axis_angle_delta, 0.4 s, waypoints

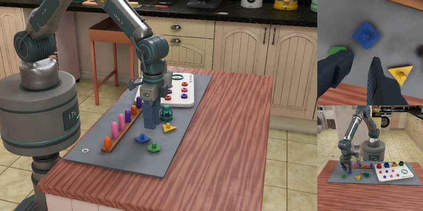R 587 -256 79, 0 2 -100, 10 99 2, 26. Base. Camera 858 -1307 669, -21 87 -44, 97 23 0

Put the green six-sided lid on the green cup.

position: 1.7 -5.1 -2.1; rotation: -0.99 -0.16 -0.01 0.8
base: 0.0 0.0 0.0
